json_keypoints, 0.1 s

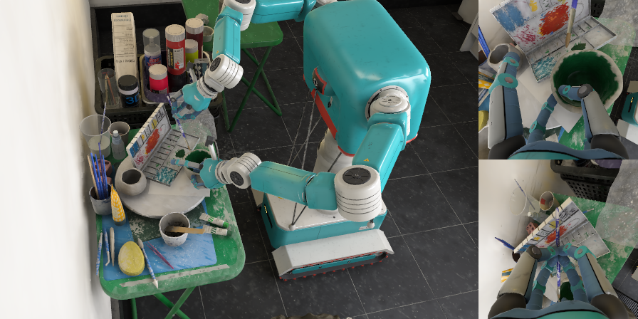R 598 40 181, 58 -21 -79, -68 41 -61, 2, tips 0 -7 122, 8 0 122, 0 8 122, -8 0 122. L 575 199 90, 48 -58 -65, -49 -80 35, 4, tips 0 10 122, 76 0 122, 0 -7 121, -76 0 122. Camera 725 1055 1123, -20 -64 -74, -97 24 7
{"right": {"points": [528.2, 65.0, 275.0, 605.2, 35.2, 187.3, 590.6, 44.1, 174.1], "thumb": [0.0, -7.0, 121.8], "index": [7.7, 0.0, 122.0], "middle": [0.0, 8.0, 121.8], "ring": [-8.1, 0.0, 122.1]}, "left": {"points": [517.0, 269.0, 168.3, 569.1, 189.5, 94.2, 580.7, 208.2, 86.0], "thumb": [0.0, 10.1, 121.7], "index": [76.2, 0.0, 121.7], "middle": [0.0, -6.8, 121.1], "ring": [-75.8, 0.0, 121.8]}}

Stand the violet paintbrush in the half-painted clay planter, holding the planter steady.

{"right": {"points": [521.0, 71.1, 275.5, 605.9, 45.8, 193.9, 592.2, 51.3, 180.4], "thumb": [0.0, -2.1, 119.3], "index": [-1.2, 0.0, 117.2], "middle": [0.0, -1.3, 116.4], "ring": [2.0, 0.0, 116.5]}, "left": {"points": [516.9, 269.0, 168.6, 570.0, 190.9, 93.9, 579.8, 206.8, 86.9], "thumb": [0.0, 3.7, 118.0], "index": [76.1, 0.0, 121.7], "middle": [0.0, 2.4, 115.9], "ring": [-75.7, 0.0, 121.8]}}
